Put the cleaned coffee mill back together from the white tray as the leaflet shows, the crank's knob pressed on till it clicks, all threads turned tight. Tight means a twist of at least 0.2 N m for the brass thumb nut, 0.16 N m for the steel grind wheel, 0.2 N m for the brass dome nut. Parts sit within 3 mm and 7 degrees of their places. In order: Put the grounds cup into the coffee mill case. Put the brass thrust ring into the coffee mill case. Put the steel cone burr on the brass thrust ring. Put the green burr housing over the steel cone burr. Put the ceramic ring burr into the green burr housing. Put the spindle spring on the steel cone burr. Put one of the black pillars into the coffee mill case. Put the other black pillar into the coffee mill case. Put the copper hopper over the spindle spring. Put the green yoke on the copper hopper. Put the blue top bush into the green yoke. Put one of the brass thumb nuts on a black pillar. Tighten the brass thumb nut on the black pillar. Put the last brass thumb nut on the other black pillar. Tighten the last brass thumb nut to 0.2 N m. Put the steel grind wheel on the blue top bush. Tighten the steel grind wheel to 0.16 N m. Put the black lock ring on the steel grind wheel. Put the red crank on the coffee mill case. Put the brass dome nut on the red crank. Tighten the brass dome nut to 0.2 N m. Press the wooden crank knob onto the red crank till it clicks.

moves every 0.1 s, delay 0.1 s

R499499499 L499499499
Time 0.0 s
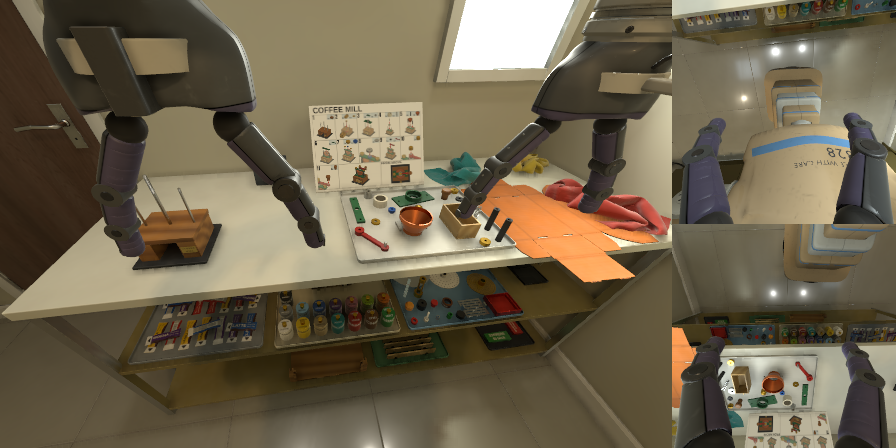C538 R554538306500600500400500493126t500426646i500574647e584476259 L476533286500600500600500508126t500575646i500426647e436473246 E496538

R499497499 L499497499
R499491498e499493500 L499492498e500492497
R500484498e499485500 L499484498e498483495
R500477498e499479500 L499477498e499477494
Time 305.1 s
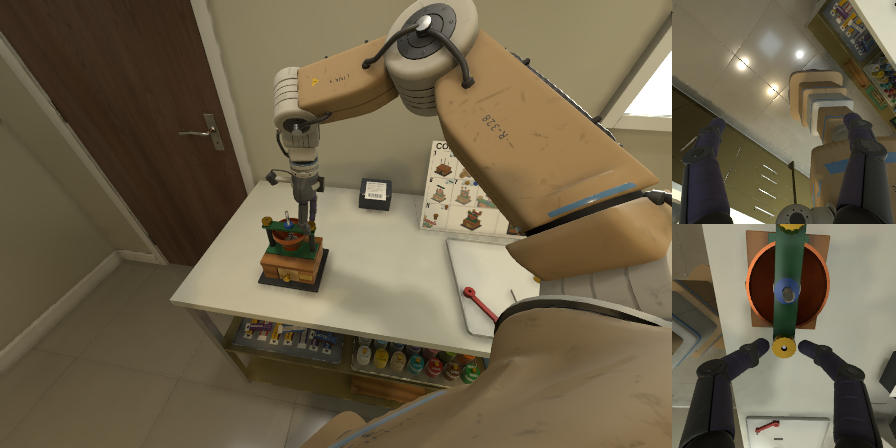C542 R483601362500600500516500599031t500476646i500523647e528511330 L396538245500600500581500559126t500575646i500426647e413474190 E464542

hold
Rt500505500i500495500
hold
Rt500505500i500495500
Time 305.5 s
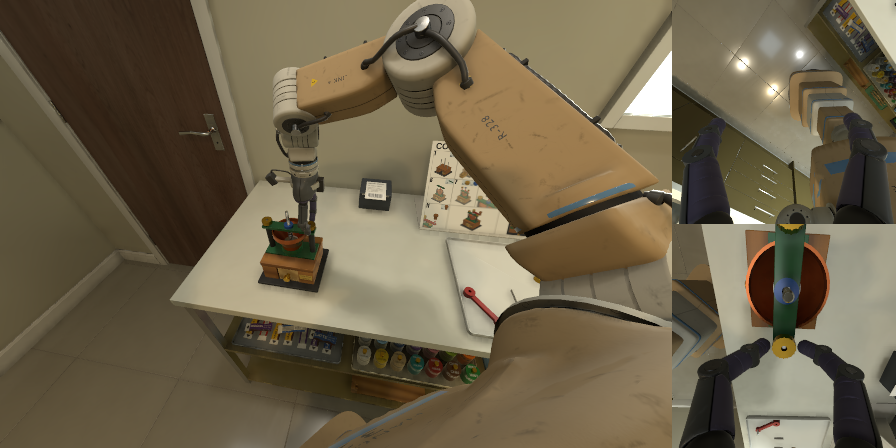C542 R483601362500600500517500599027t500478646i500522647e527511330 L396538245500600500581500559126t500575646i500426647e413474190 E464542

Rt500505500i500495500
Rt500507497i500490496
Rt500513495i500481492
R501499499500502500500t500517492i500474488
R501498499500515500500
R502498499500530500500t500518493i500474489
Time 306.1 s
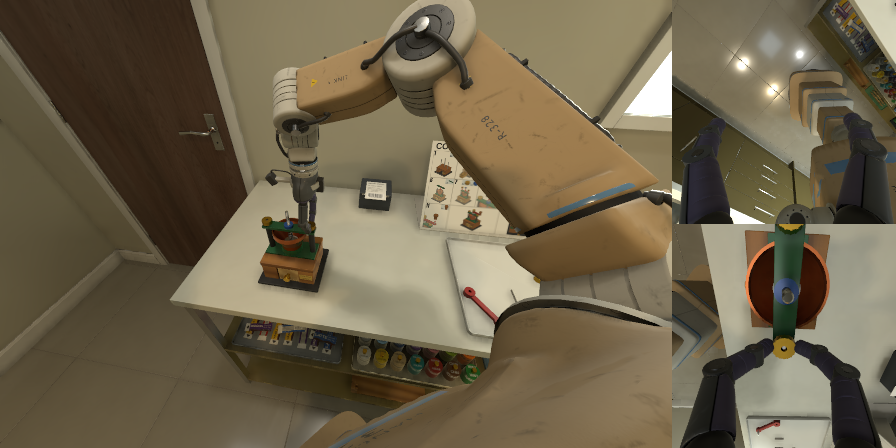C542 R483601362500600500518500598020t500482646i500518646e527511330 L396538245500600500581500559126t500575646i500426647e413474190 E464542

R502498499500544500500t500512496i500482493
R502498499500552500500t500508497i500487495
R501498498500557500500t500510496i500484494
R501499498500557500500t500513495i500481493
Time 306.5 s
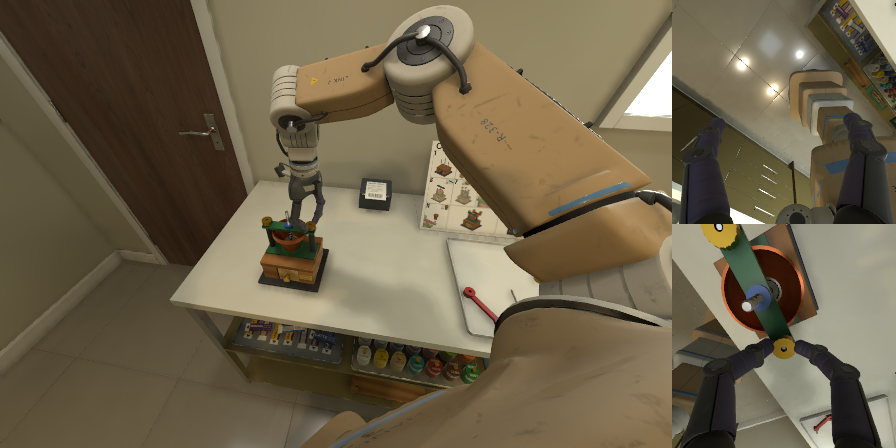C542 R483601362500600500568500573020t500482646i500518646e528514332 L396538245500600500581500559126t500575646i500426647e413474190 E464542

R501499498500558500500t500515494i500478491
R501498498500557500500t500516493i500475489
R500498498500557500500t500518492i500473487e496502499
R500498498500558500500t500519492i500472487
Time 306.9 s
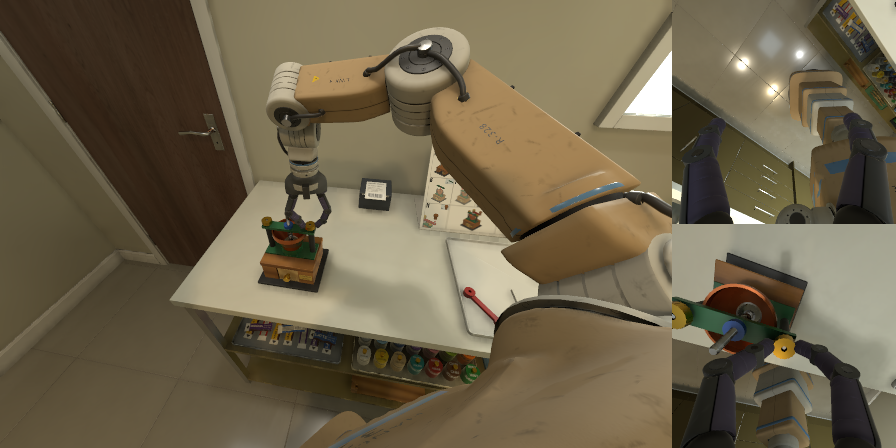C542 R483601362500600500600500500020t500482646i500518646e528519334 L396538245500600500581500559126t500575646i500426647e413474190 E464542

R500498498500558500500t500518492e496499498
R500498498500558500500
R500498498500557500500e495499498
R500498498500559500500
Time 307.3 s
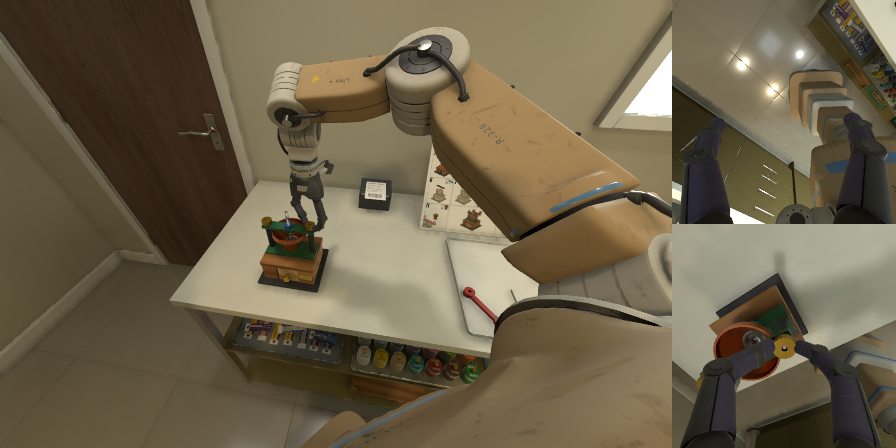C542 R483601362500600500568500426019t500483645i500518646e528518334 L396538245500600500581500559126t500575646i500426647e413474190 E464542

R501498499501557500500e497500499
R501498499500557500500e497500499
R500498499500557500500e497501499
R500499499500558500500e497502499
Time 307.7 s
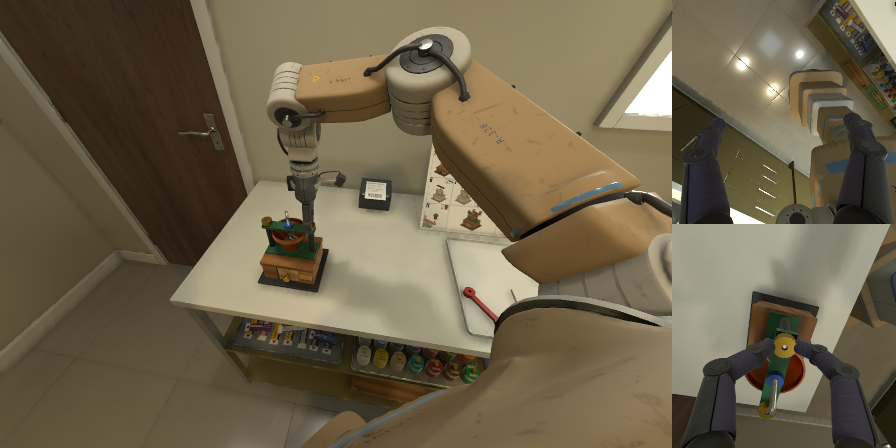C542 R483601362500600500491500400018t500483645i500518646e528518334 L396538245500600500581500559126t500575646i500426647e413474190 E464542

R500498499500559500500
R500498498500558500500e497501499
R500498499500557500500e497498498
R500498499501557500500
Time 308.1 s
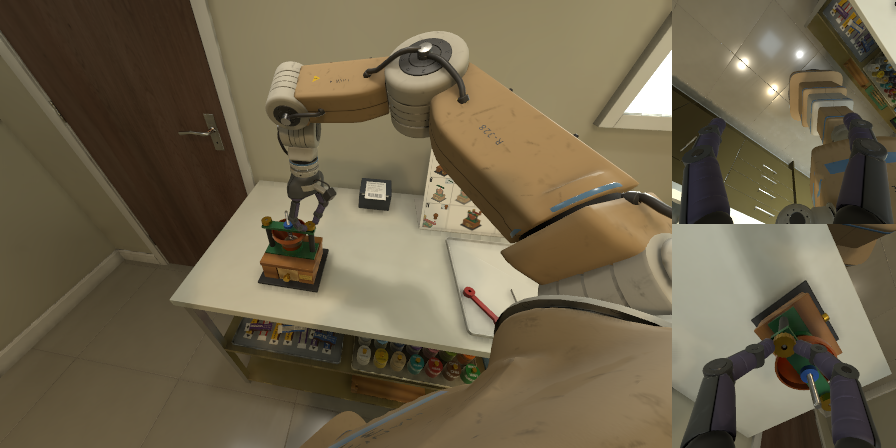C542 R483601362500600499420500440018t500483645i500517646e528519334 L396538245500600500581500559126t500575646i500426647e413474190 E464542

R500498499501558500500e498500499
R500499499500559500500e498498498
R500498499500558500500
R500498499500558500500e497504500
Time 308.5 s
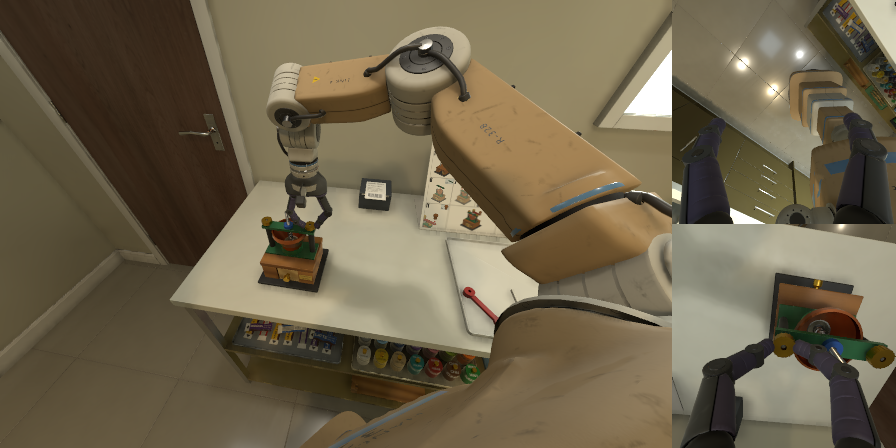C542 R483601362500600500402500517018t500482645i500517646e528518334 L396538245500600500581500559126t500575646i500426647e413474190 E464542

R500498499500557500500e498501499
R500498499500557500500
R500498499501557500500e497505500
R500498499501554500500e499503500
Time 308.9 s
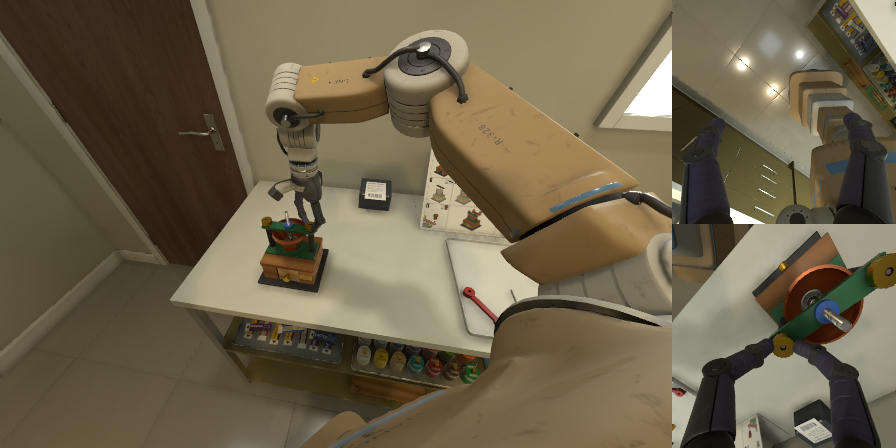C542 R483601362500600500446500584018t500482646i500516646e528519334 L396538245500600500581500559126t500575646i500426647e412474190 E464542

R500498499500536501500
R500498499500514501500
hold
hold
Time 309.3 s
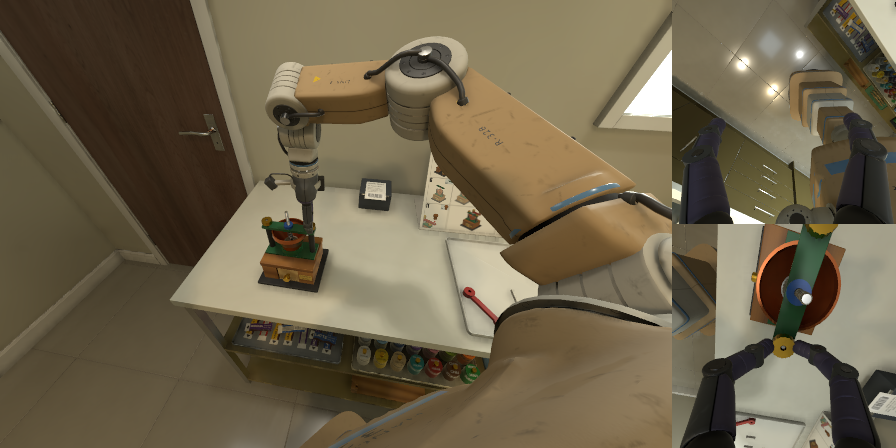C542 R483601362500600500496500600018t500482646i500517646e528520334 L396538245500600500581500559126t500575646i500426647e412474190 E464542

R500497499500499500500t500515494i500480491
R500496499500497500500t500505499i500493498
R500495499500489500500t500499500i500501500
R500495499500478500500t500497500i500503500
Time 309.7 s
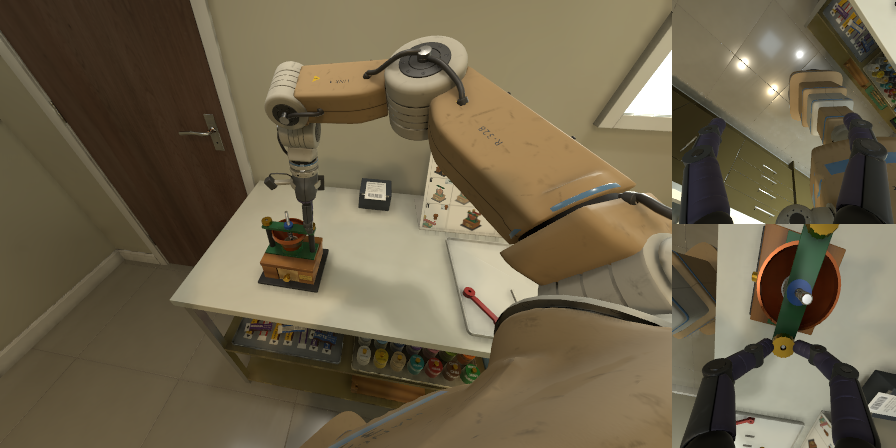C542 R483601362500600500493500600020t500481646i500517646e528520334 L396538245500600500581500559126t500575646i500426647e412474190 E464542

R500496498500462500500t500496499i500504499
R502497498500448500500e499490495
R502498499500442500500i500503500
R502499499500442500500i500503500
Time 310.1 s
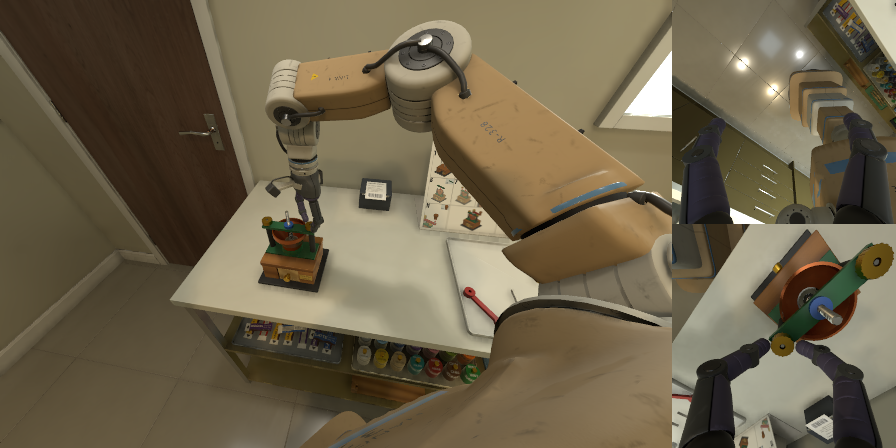C542 R483600362500600500438500579028t500476646i500521646e528516333 L396538245500600500581500559126t500575646i500426647e413474190 E464542

R501499499500442501500i500502501
R501499499500443501500i500502501e499500500
R502499498500442500500e498504501
R501499498500441500500e497505501
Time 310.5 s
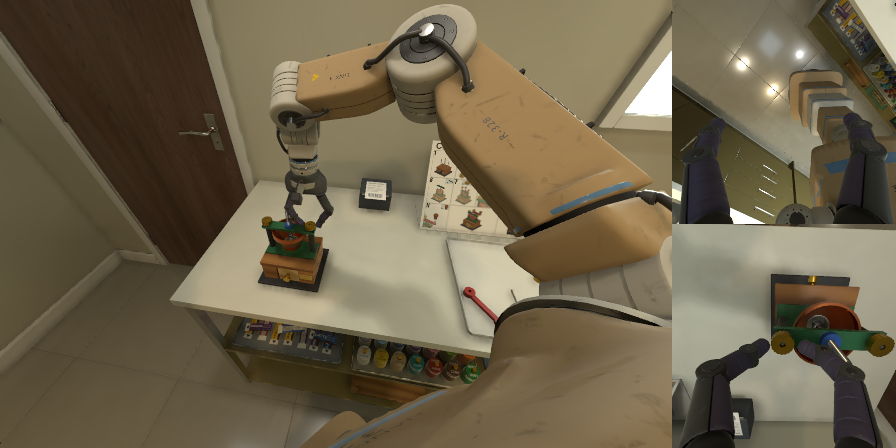C542 R483600362500600500400500508030t500476645i500523647e528514332 L396538245500600500581500559126t500575646i500426647e413474190 E464542

R501499499500440500500t500499501
R501498499500441500500e497501499
R501498499500442500500
R501499499500441500500e497504500
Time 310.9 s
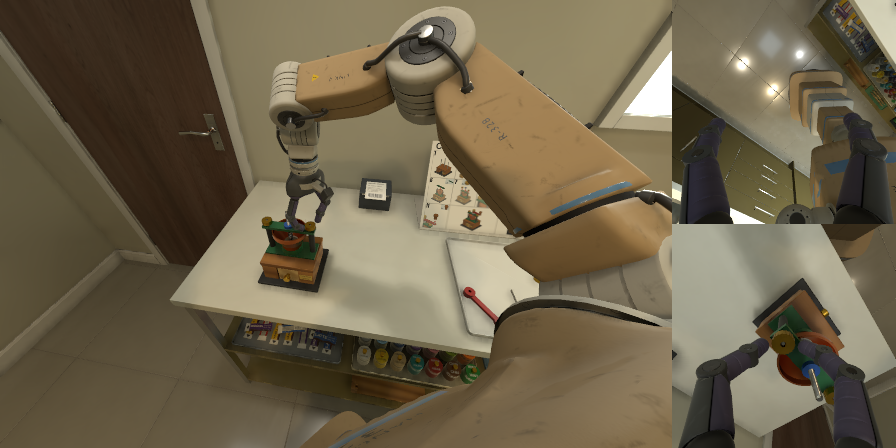C542 R483600362500600500428500430032t500475646i500524647e528514332 L396538245500600500581500559126t500575646i500426647e413474190 E464542

R501499499500442500500e498504500
R502499498500441500500
R501498499500442500500e497502499
R501498499500442500500
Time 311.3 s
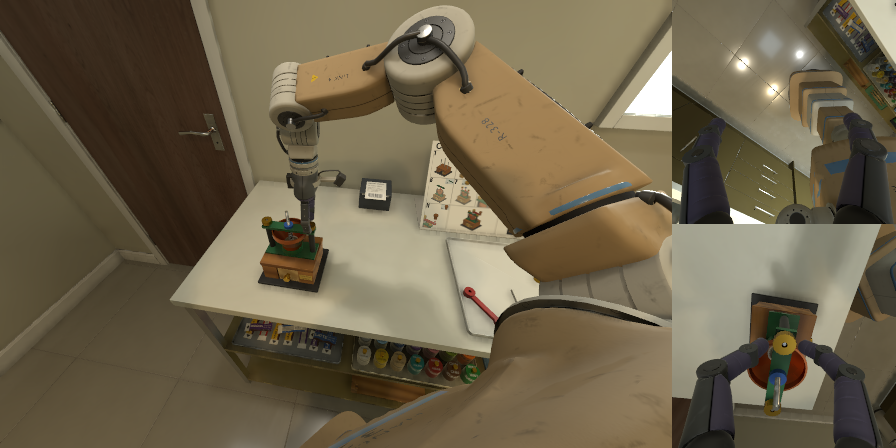C542 R483600362500600499504499400032t500475646i500524647e528514332 L396538245500600500581500559126t500575646i500426647e413474190 E464542

R501500499500441500500e498503500
R501499498501441501500e498503501
R501499498500441500500e500505501
R501498499500442500500
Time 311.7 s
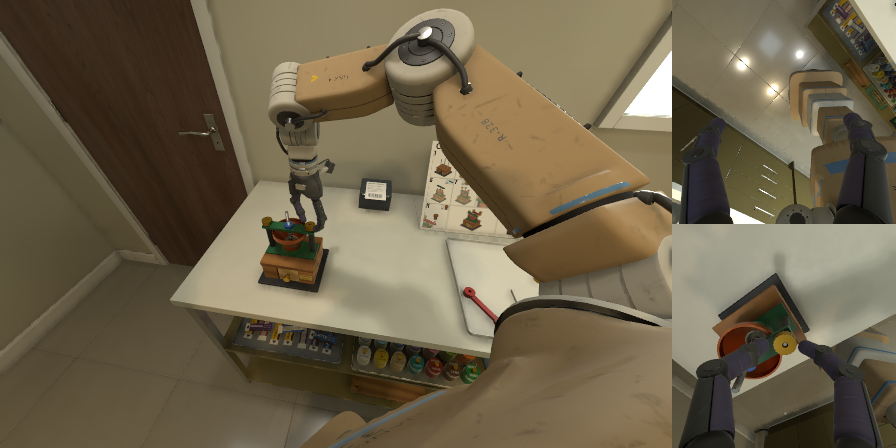C542 R483600362500600500577500436032t500475646i500524647e528514332 L396538245500600500581500559126t500575646i500426647e413474190 E464542

R501498499500441500500e497499498
R501499499500440500500e499503500
R502499499500441500500
R501499499500441500500e498501499
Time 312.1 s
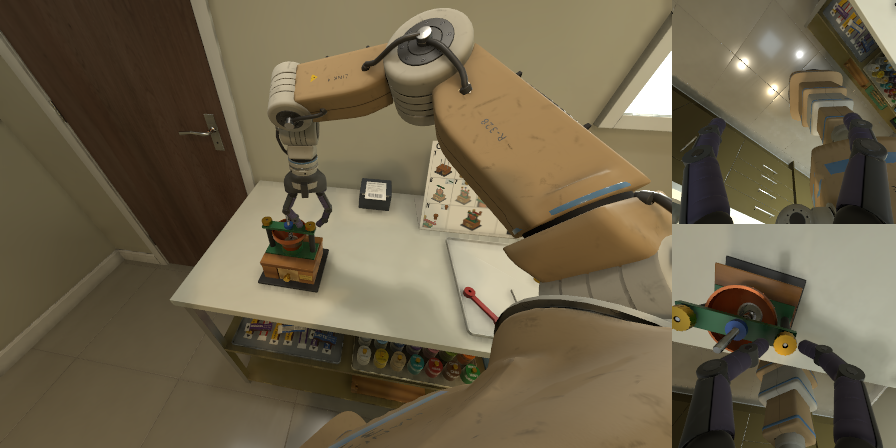C542 R483600362500600500599500516032t500475646i500524647e528514332 L396538245500600500581500559126t500575646i500426647e413474190 E464542

R501499499500442500500e498503500
R501501498500442500500
R501501499500441500500
R501502499500445500500
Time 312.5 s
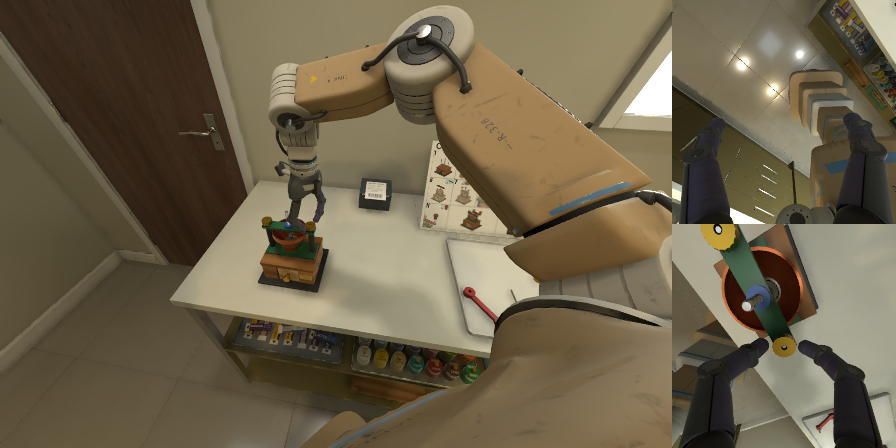C542 R483600362501600500553499585032t500475646i500524647e528514332 L396538245500600500581500559126t500575646i500426647e413474190 E464542

R501501499500465501500
hold
R502499499500498500500
hold
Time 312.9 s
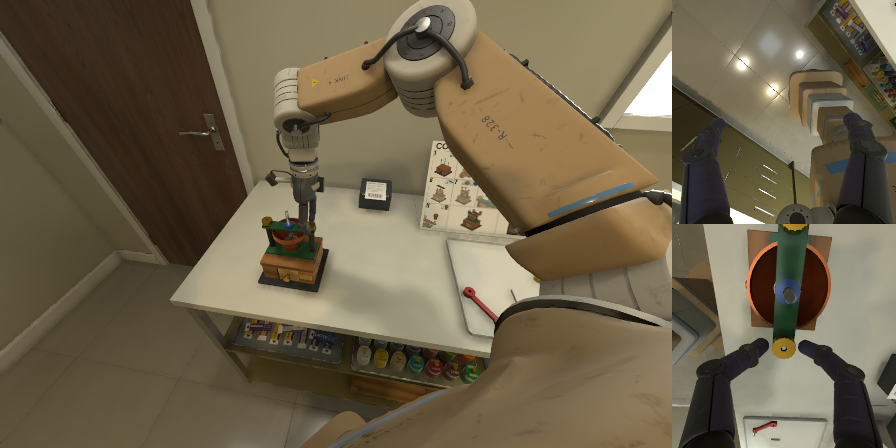C542 R483601362500600500515500599032t500475646i500524647e528512331 L396538245500600500581500559126t500575646i500426647e413474190 E464542

Rt500506500i500495500
hold
Rt500506500i500495500
Rt500506500i500494500
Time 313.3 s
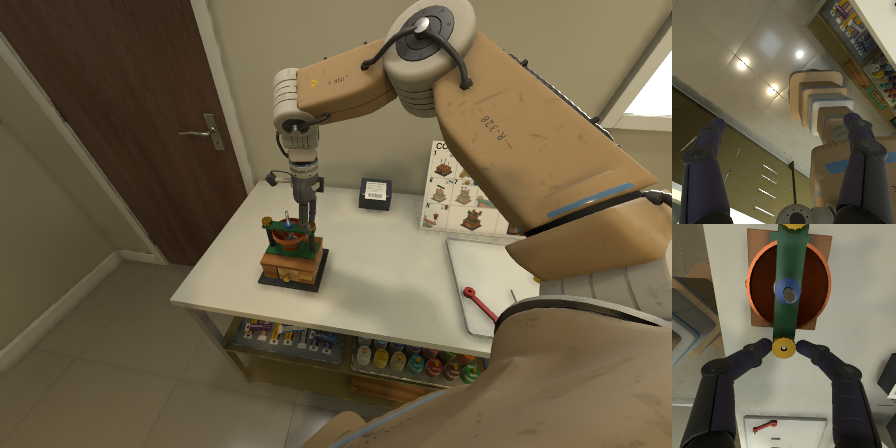C542 R483601362500600500515500599023t500480646i500520647e528512330 L396538245500600500581500559126t500575646i500426647e413474190 E464542

Rt500501500i500494500
Rt500505498i500493498
Rt500512494i500483492
Rt500520491i500474487
R501499499500503500500t500521491i500472486
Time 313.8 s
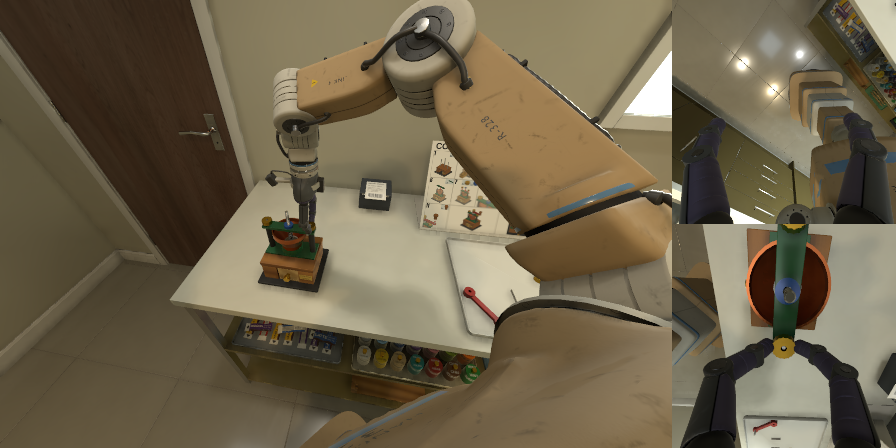C542 R483601362500600500515500599019t500482646i500517647e528512330 L396538245500600500581500559126t500575646i500426647e413474190 E464542

R501498499500515500500
R501498499500529500500
R501498499500544500500
R501498499500553500500
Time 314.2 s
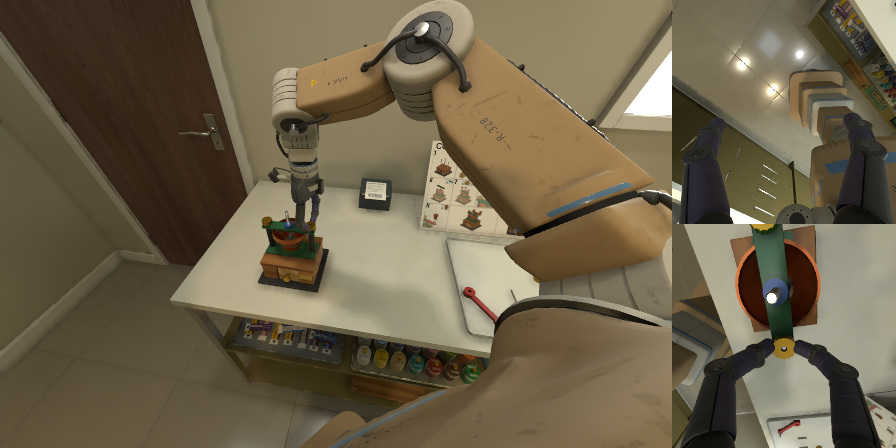C542 R483601362501600500541500591018t500483646i500517646e528513331 L396538245500600500581500559126t500575646i500426647e413474190 E464542

R501498499500558500500
R501498499501558500500
R501498499501557500500
R501498499500557500500e497507501
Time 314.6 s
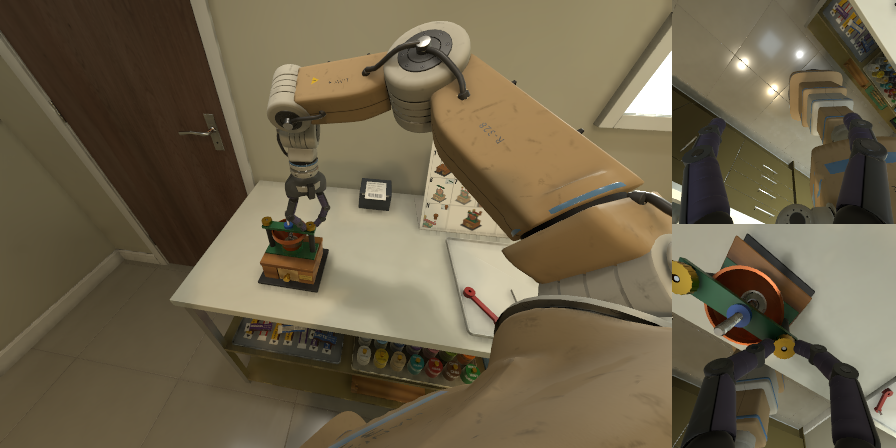C542 R483601362500600500595500531018t500483646i500517646e528517333 L396538245500600500581500559126t500575646i500426647e413474190 E464542

R501498499500557500500e497502499
R501498499500558500500
R500498498500558500500e497502499
R501498499500559500500e497498498
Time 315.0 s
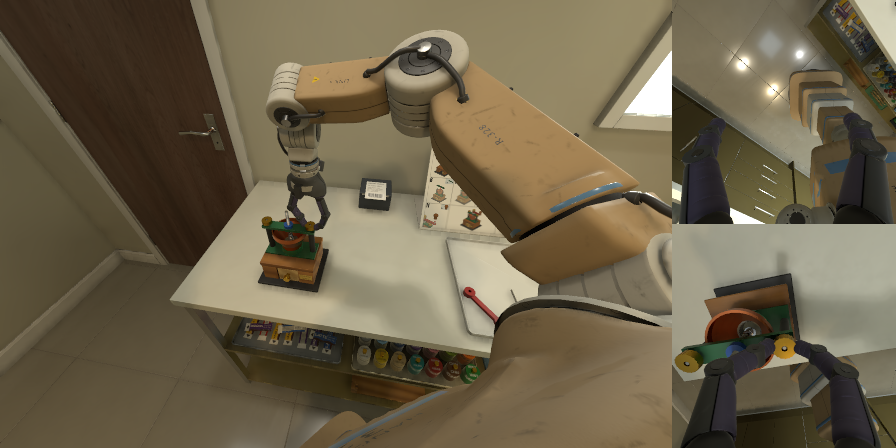C542 R483601362500600500588500452018t500483646i500517646e528519334 L396538245500600500581500559126t500575646i500426647e413474190 E464542

R500498498500558500500
R500498498500558500500e497501499
R500498499500558500500
R500498499500559500500e497498498
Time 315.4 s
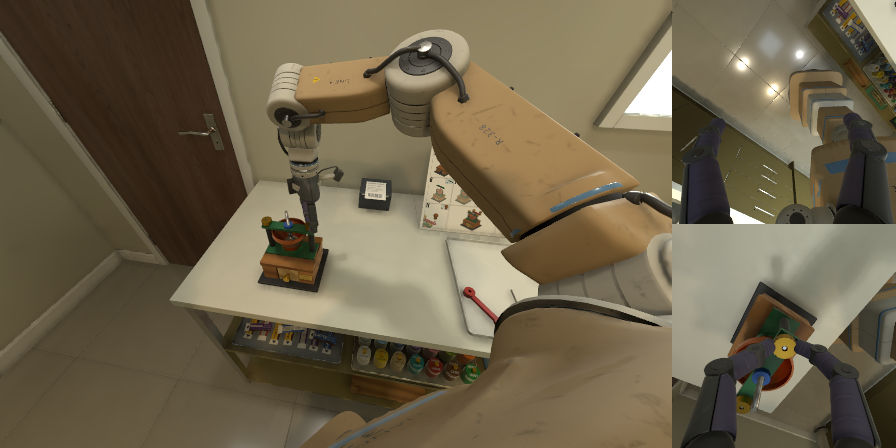C542 R483601362500600499524499403018t500483646i500518647e528518334 L396538245500600500581500559126t500575646i500426647e413474190 E464542

R500498499500559500500
R500498499501558500500e497500499
R500498499500558500500e498501499
R500498499500558500500e497501499
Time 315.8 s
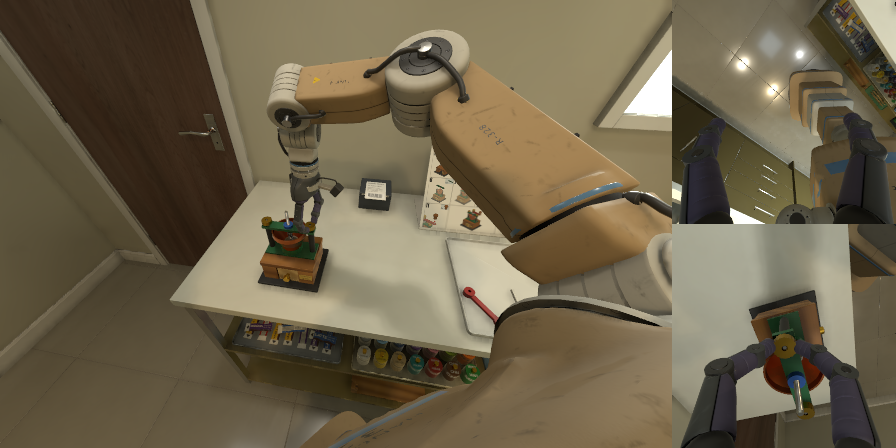C542 R483601362500600500435500424018t500483646i500518647e528518334 L396538245500600500581500559126t500575646i500426647e413474191 E464542

R500498499500557500500e497501499
R500498499501558500500e497500499
R500498500501558500500e497501499
R500498500500558500500e498501499
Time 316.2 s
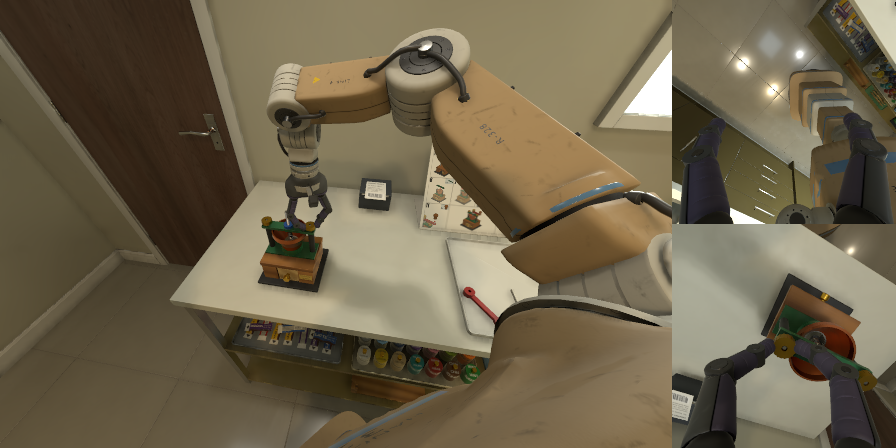C542 R483601362500600500401500486018t500483646i500517646e528518334 L396538245500600500581500559126t500575646i500426647e413474191 E464542

R500498500500558501500
R500498500501558500500e498501499
R500499500500559500500e497499498
R500498500500557500500
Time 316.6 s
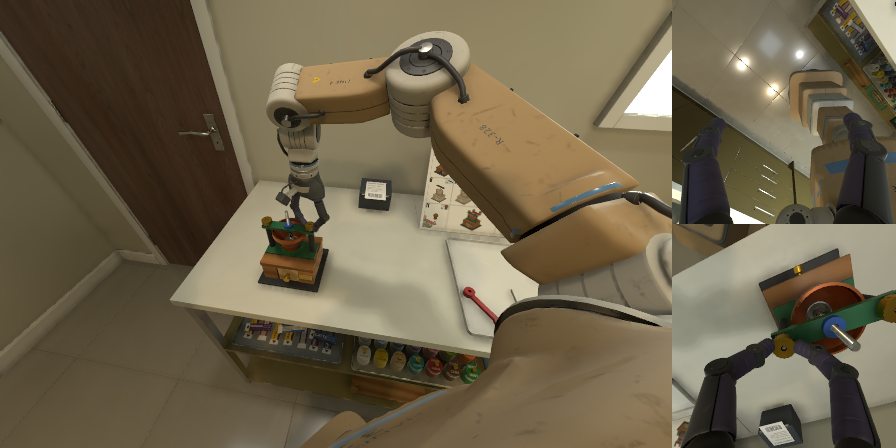C542 R483601362500600500423500564018t500483646i500517646e528519334 L396538245500600500581500559126t500575646i500426647e413474191 E464542

R501498500500557500500
R501499500501554500500e498506501
R501498500501536500500
hold
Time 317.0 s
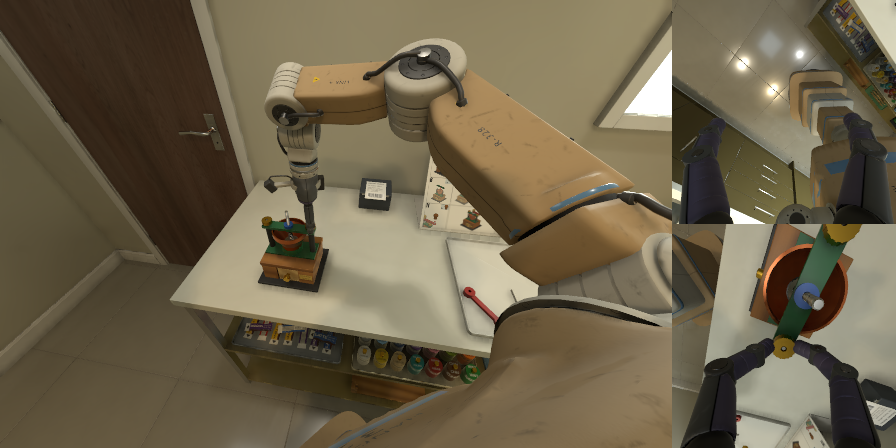C542 R483601362500600500490500599018t500482646i500517646e528520334 L396538245500600500581500559126t500575646i500426647e413474191 E464542

hold
hold
R501497500t500510496i500485494
R501496500500497500500t500501500i500499500
R501494499500489500500t500498500i500502500e499494497
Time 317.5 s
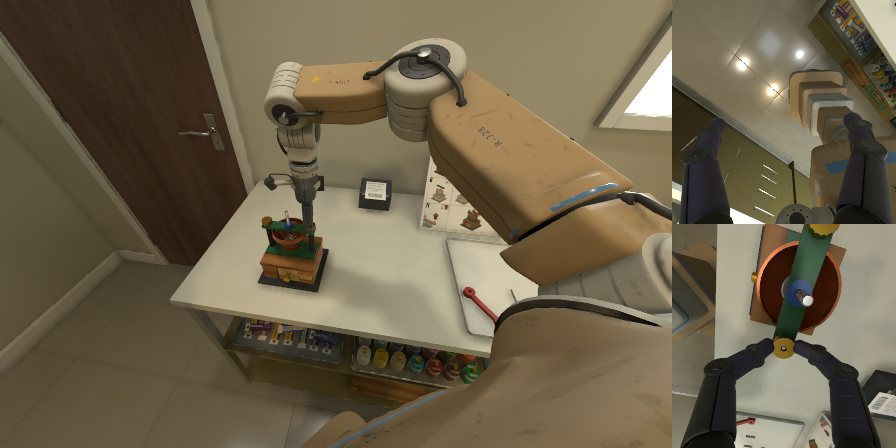C542 R483601362500600500495500600019t500482646i500517646e528520334 L396538245500600500581500559126t500575646i500426647e413474191 E464542

R501494499500478500500t500497500i500504500e499491496
R502495499500462500500t500495499i500507500e498489495
R502497498500449500500t500495499i500506500e498492496
R501497498500443500500t500497499i500504500
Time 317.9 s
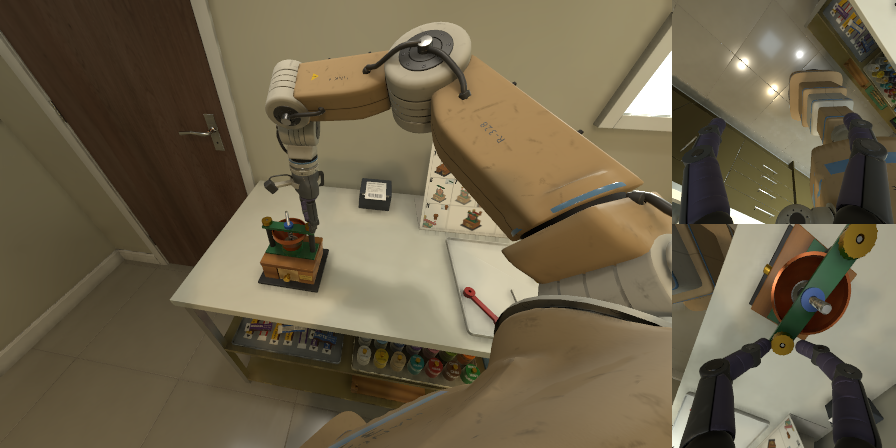C542 R483600362500600500456500590028t500477646i500522647e528517333 L396538245500600500581500559126t500575646i500426647e413474190 E464542

R501498499500441500500i500501500
R501499499500442500500t500501500
R501498499500441501500e498501500
R501498499500442500500
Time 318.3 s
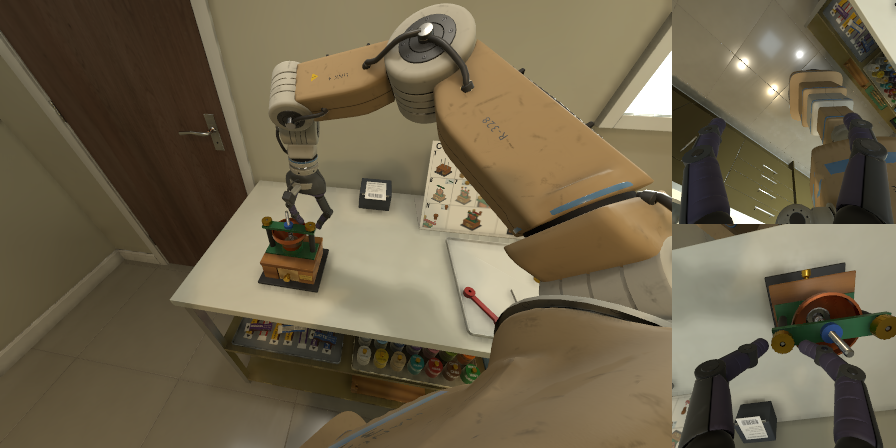C542 R483600362500600500404500528032t500475646i500524647e528513332 L396538245500600500581500559126t500575646i500426647e413474190 E464542

R502499499500441500500e496503500
R501499499500441500500e497504500
R502499498500442500500
R501499499500442500500e497501499
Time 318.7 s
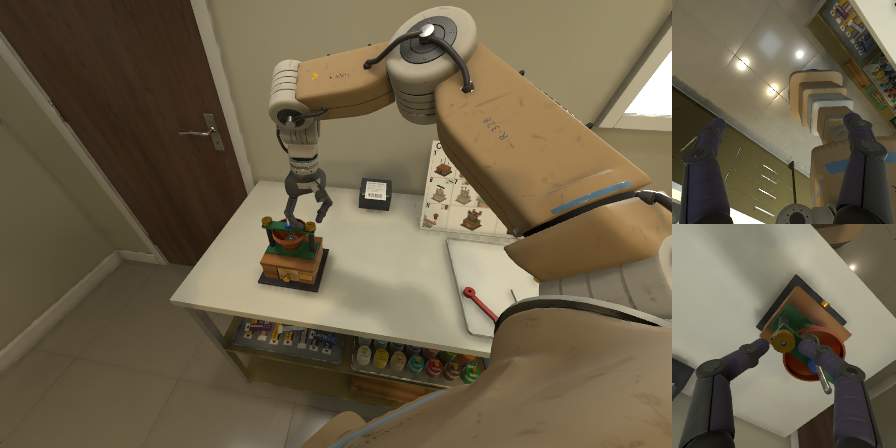C542 R483599362500600500416500446032t500476646i500524647e528514332 L396538245500600500581500559126t500575646i500426647e413474190 E464542

R501498498500442500500e496503500
R501499498500442500500e496505501
R501499499500442500500
R501499499500442500500e496502499
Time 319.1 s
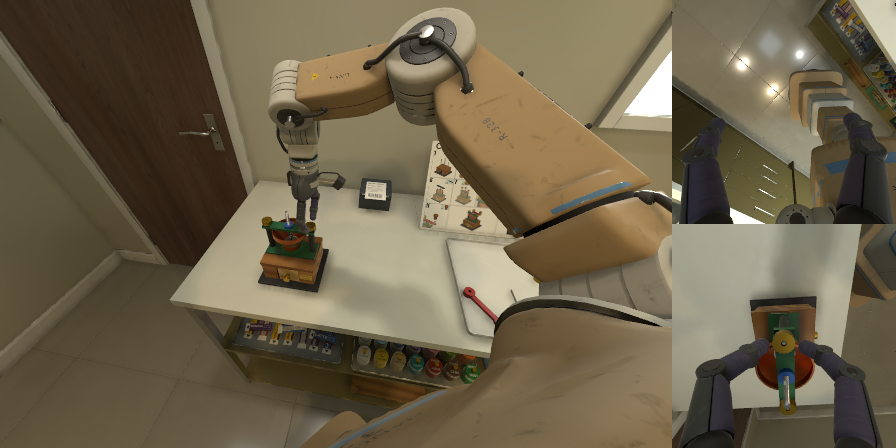C542 R483600362500600500483500401032t500476646i500524647e528514332 L396538245500600500581500559126t500575646i500426647e413474190 E464542

R501498499500441500500
R501499499500442500500e498502499
R501498499500441500500e498504500
R501500499500442500500
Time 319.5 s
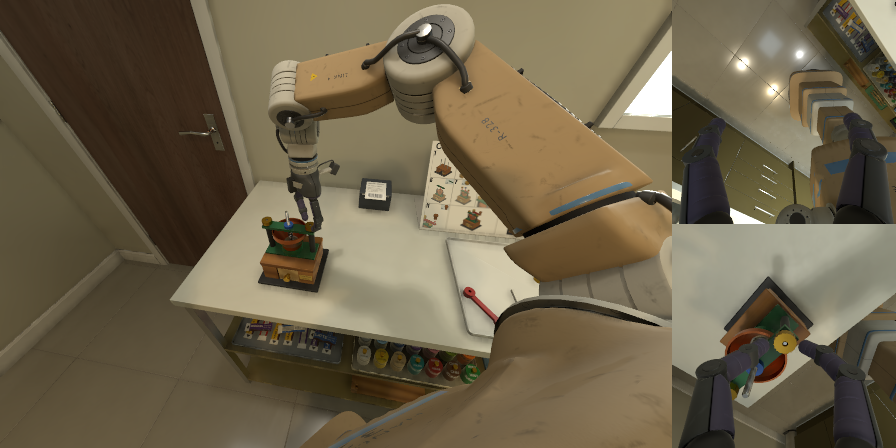C542 R483599362500600500562499421032t500476646i500524647e528514332 L396538245500600500581500559126t500575646i500426647e413474190 E464542

R501500499500441500500e499503500
R501501498500442501500
R502503499500446501500e499505502
R501501499500464500500
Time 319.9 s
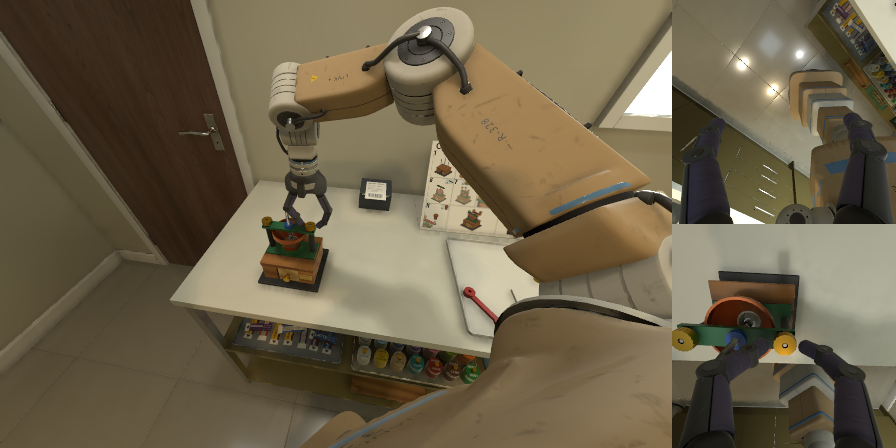C542 R483600362500600500600500494032t500476646i500524647e528514332 L396538245500600500581500559126t500575646i500426647e413474190 E464542

hold
hold
hold
Rt500504500i500495500
hold
